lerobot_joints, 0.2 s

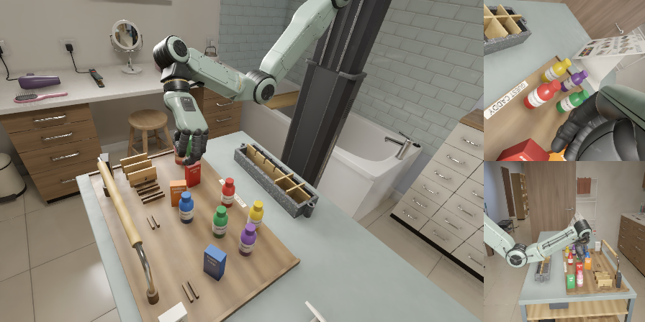R joints 4 35 84 39 -104 -84, 696 79 121, 23 0 -97, 1 100 0, 18, tips 19 38 149, 31 74 150, 9 75 150, -14 48 79. Torso joints 699. Base. Camera 966 550 527, -57 -55 -61, -75 65 12
{"j1.pos": 4.3, "j2.pos": 34.7, "j3.pos": 83.6, "j4.pos": 39.1, "j5.pos": -103.6, "j6.pos": -83.6, "grip.pos": 15, "thumb_x.pos": 19.4, "thumb_y.pos": 38.0, "thumb_z.pos": 149.1, "index_x.pos": 30.9, "index_y.pos": 74.3, "index_z.pos": 150.2, "middle_x.pos": 8.7, "middle_y.pos": 74.9, "middle_z.pos": 150.0, "ring_x.pos": -13.7, "ring_y.pos": 48.3, "ring_z.pos": 79.3, "t1.pos": 698.6, "forward.pos": 0.0, "left.pos": 0.0, "turn_left.pos": 0.0}

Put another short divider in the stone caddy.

{"j1.pos": 6.6, "j2.pos": 39.8, "j3.pos": 73.2, "j4.pos": 38.4, "j5.pos": -99.4, "j6.pos": -87.6, "grip.pos": 15, "thumb_x.pos": 19.4, "thumb_y.pos": 38.2, "thumb_z.pos": 149.1, "index_x.pos": 30.9, "index_y.pos": 74.4, "index_z.pos": 150.2, "middle_x.pos": 8.7, "middle_y.pos": 75.6, "middle_z.pos": 149.6, "ring_x.pos": -13.7, "ring_y.pos": 48.2, "ring_z.pos": 78.7, "t1.pos": 698.6, "forward.pos": 0.0, "left.pos": 0.0, "turn_left.pos": 0.0}
